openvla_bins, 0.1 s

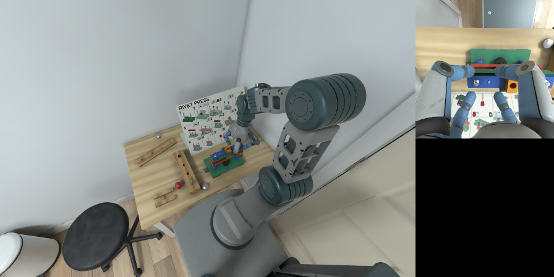R 147 31 780, -1 62 79, -95 -25 18, 60, tips 0 -39 157, 39 0 157, 0 39 157, -39 0 157. Base. Head -28 52. Camera 794, 0 -62 -79

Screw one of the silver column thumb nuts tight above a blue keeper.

128 126 124 128 128 128 95 128 128 128 128 128 128 128 128 128 128 128 128 128 128 128 128 128
